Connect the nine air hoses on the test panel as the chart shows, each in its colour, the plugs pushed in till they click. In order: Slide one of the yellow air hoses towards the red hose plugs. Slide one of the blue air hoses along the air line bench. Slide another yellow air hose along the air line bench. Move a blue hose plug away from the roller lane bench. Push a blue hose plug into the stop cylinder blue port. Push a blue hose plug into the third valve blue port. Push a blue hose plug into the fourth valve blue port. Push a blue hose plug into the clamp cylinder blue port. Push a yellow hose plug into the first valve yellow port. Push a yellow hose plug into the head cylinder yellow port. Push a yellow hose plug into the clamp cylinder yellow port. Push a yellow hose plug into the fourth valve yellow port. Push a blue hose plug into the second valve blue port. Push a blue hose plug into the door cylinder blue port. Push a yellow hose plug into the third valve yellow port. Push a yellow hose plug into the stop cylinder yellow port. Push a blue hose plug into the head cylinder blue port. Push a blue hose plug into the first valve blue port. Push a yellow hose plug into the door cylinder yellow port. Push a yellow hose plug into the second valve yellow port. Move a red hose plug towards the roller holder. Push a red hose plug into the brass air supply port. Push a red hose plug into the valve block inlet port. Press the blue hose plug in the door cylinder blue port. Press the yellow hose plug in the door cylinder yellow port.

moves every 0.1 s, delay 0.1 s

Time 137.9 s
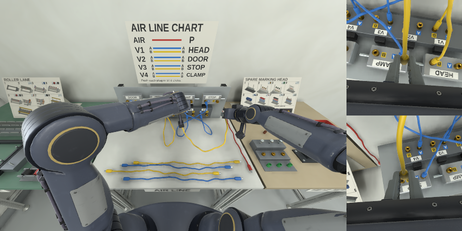C542 R569607368490566575401485499014e579540251 L511604381506566575400509500014e458541281

L542505507
L526510518
L514515526
L503515526
L500511519
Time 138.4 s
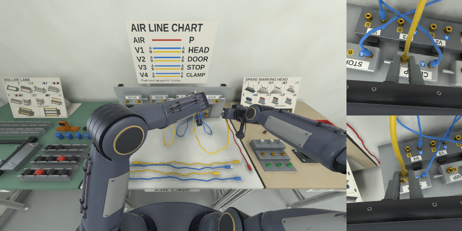C542 R569607368490566575401485499014e579540251 L529608386506566575400509500014e473548290

L499504509
hold
hold
hold
hold
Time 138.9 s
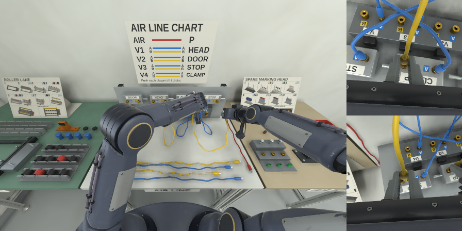C542 R569607368490566575401485499014e579540251 L529612393506566575400509500014e475551294

hold
L498499499
hold
hold
hold
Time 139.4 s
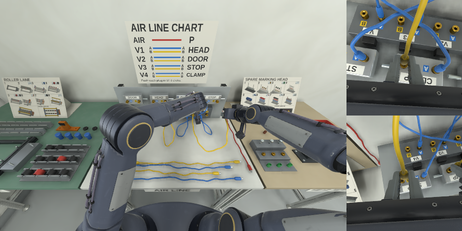C542 R569607368490566575401485499014e579540251 L529612393506566575400509501014e474551293

L499499504498500500500
L498499508497500500500
L498500512497500500500
L499499514
L499499516
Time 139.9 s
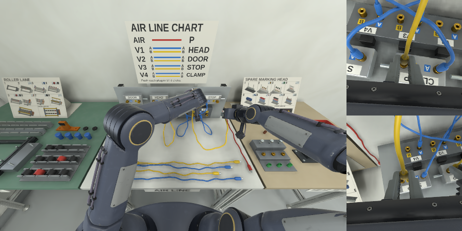C542 R569607368490566575401485499014e579540251 L529612397506569572400509500014e474553297

L499499517
L499499515
L499499511
L499499501
L499499495
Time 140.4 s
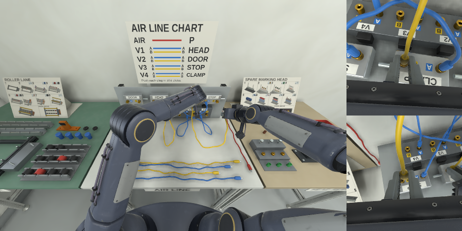C542 R569607368490566575401485499014e579540252 L529612401506570571400508500014e475556302

L499498493
hold
L499498494
hold
L499498495
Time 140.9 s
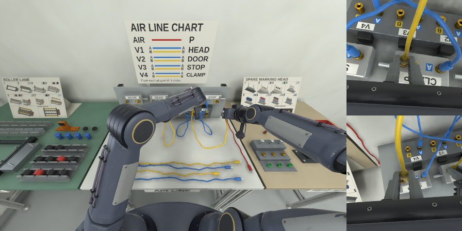C542 R569607367490566574401485499014e579540250 L529612399506568573400509501014e475555298

L499498501
L499498506
L499498507
hold
L499498504
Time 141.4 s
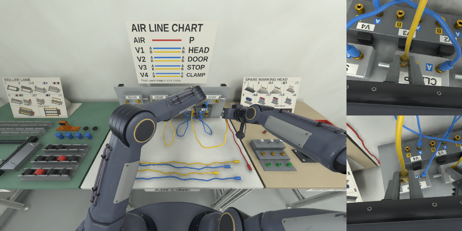C542 R569607368490566575401485499014e579540251 L529612401506570572400509500014e475556301

L499498502502500500511
hold
hold
hold
hold
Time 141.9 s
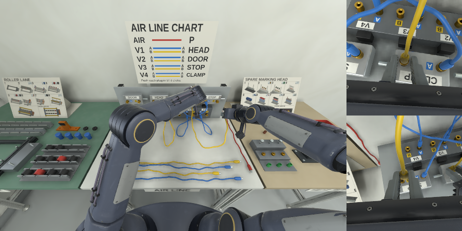C542 R569607368490566574401485499014e579540251 L529612401506569572400508500025e475556300

hold
R499500496500500501500 L499497496
R498507489500500505500 L498490488
R496514483500500508500 L496481478
R494521491500500508500 L490475467500495499500
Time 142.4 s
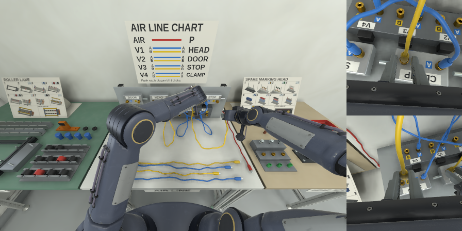C542 R569609365487565574402481499014e578540250 L529610398506568573400508500025e474555298

R492527508500500506500 L483479460499489499500
R491532525 L473491458498485499500e488481472
R491533533 L463503457497484500500
R490531536 L457510457497484500500
R490530536 L459511458498484499500
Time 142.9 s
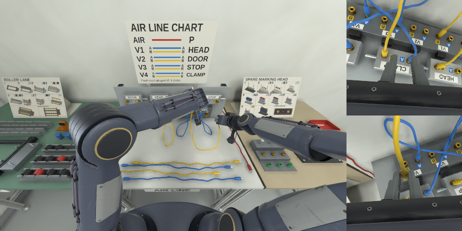C542 R565624374482565574403474499014e582542263 L516605378492570571403509480025e468544284

R490530536 L467509465498486499500
R490531536 L474507474498489500500
R492524529 L486504487
R494516520 L494501494
R497507509
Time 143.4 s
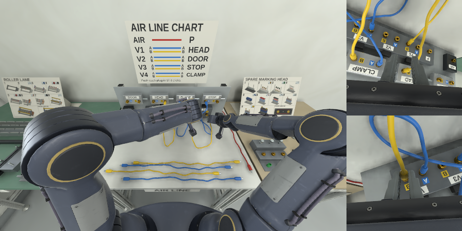C542 R561639391482565574403474499014e584551288 L504608365481572567408510463025e462539275

hold
hold
hold
R499499500
hold
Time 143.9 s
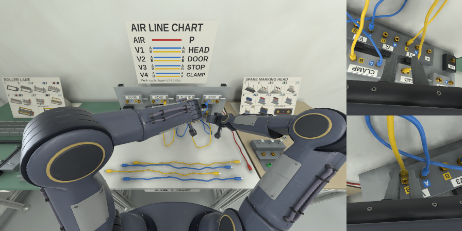C542 R560641393482564574403474499014e584552291 L504608365481572567408509463025e462539275

hold
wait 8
R500498504
R500498509499500500500
R500499513
R499499515
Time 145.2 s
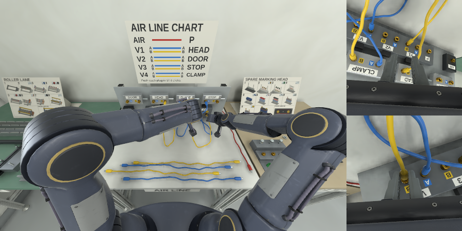C542 R561641395482565574403474500014e584553292 L504608365481572567408509463025e462539275

R499499516
R499499518
R499499516
R500499510
R500498502
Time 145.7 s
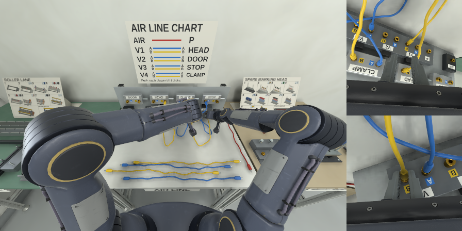C542 R560641401481567572404474499014e581555298 L504608366481572567408509463025e462539276

R500498496
R500498494
R499498495
hold
hold
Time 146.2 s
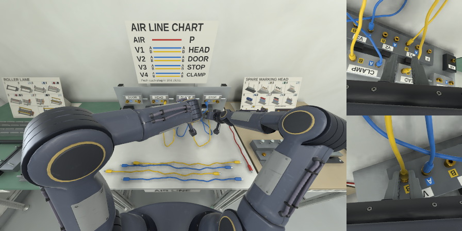C542 R560641400482565574403474500014e582554295 L504608365481572566408509463025e462539274

R499498502
R499498507
R499498508
R500498507
R500498505
